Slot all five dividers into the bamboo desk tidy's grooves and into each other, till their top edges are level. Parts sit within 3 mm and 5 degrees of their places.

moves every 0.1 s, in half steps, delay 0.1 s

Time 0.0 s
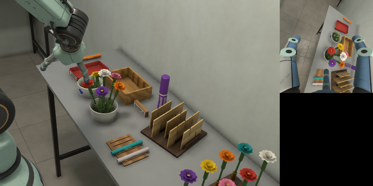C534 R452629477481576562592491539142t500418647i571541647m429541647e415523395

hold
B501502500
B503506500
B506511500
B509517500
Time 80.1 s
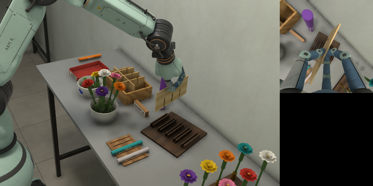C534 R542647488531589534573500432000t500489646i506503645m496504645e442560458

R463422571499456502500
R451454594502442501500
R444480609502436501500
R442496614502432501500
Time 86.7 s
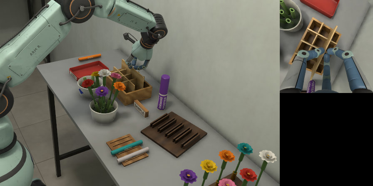C534 R506668554471589536583505555008t500486646i510506645m492506645e457581485

R479504505i503502501m496501501
R489518504m496501501
R497524501i502501501m497501501
R498526499
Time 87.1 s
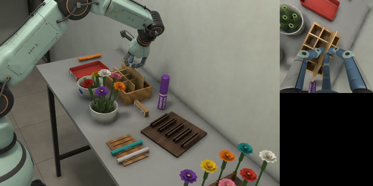C534 R502668554471589536583505555012t500485647i512507646m490507645e455579485

R498528499m495502503
R499528502m493502503
R499528502m492503504
R499526502m490503504
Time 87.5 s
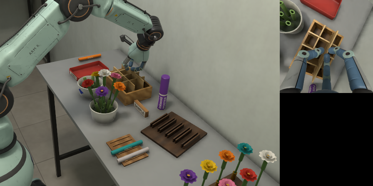C534 R502673554471589536583505555011t500485647i513508646m492506644e456581486

R499520502m489504505
Rm488504505
Rm487505506
R500508500m486505506
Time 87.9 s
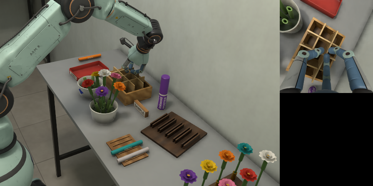C534 R502675554471589536583505555011t500485647i513508646m492505644e457582486

Rm485506506
R500508500m484506506
Rm483506506
R500502500m482507506
R500492500m482507507
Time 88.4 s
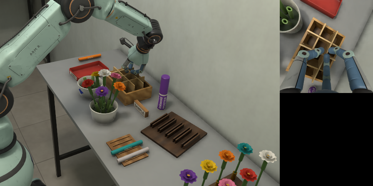C534 R502675554471589536583505555011t500485647i513508646m491506645e457582486

R499474497t500488500i510506500m472513504
R496450496t500477500i520511501m462520500
R488434488m473515497
R475430474i512507500m497504497
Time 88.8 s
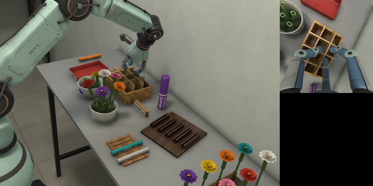C534 R502667553471589536583505555054t500469647i524514647m460521649e453577484

R468442466m510496498
R469456467m512495500
R477470475i501501500m507497500
R486482484499500502500
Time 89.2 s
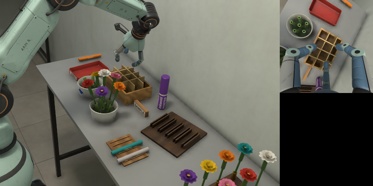C534 R496657547471589536583504555062t500462647i532519647m463521647e447570479

R493492492m502499500
R497496496
hold
hold
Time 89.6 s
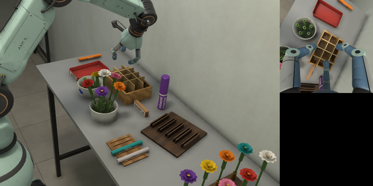C534 R494654545471589536583505555060t500462647i532519647m467519647e445567477

hold
hold
hold
hold
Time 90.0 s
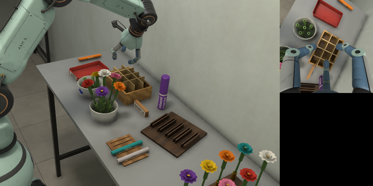C534 R494654545471589536583505555060t500462647i532519647m467519647e445567477

hold
hold
hold
hold
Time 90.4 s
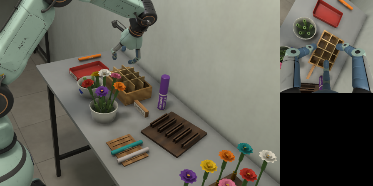C534 R494654545471589536583505555060t500462647i532519647m467519647e445567477

done
